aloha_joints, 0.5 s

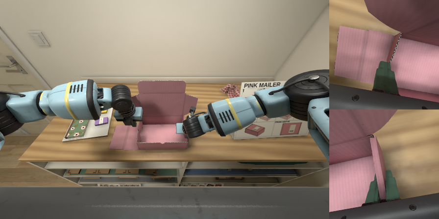R joints 105 23 -127 109 43 -60 108, 481 -108 34, 53 1 -85, 2 -100 1, 8. L joints 96 37 -98 107 73 -77 73, 467 153 99, 19 0 -98, 0 -100 0, 0. Torso joints 503. Base. Head 0 46. Camera 113 0 569, 70 0 -72, 0 -100 0
[1.684, 0.643, -1.717, 1.861, 1.267, -1.346, 1.274, 0.00, 1.834, 0.396, -2.218, 1.908, 0.750, -1.047, 1.880, 0.08, 0.503, 0.000, 0.000, 0.000, 0.002, 0.801]

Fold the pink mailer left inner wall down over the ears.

[1.638, 0.859, -1.732, 1.785, 1.429, -1.337, 0.953, 0.00, 1.825, 0.393, -2.223, 1.898, 0.741, -1.044, 1.881, 0.00, 0.502, 0.000, 0.000, 0.000, 0.001, 0.801]
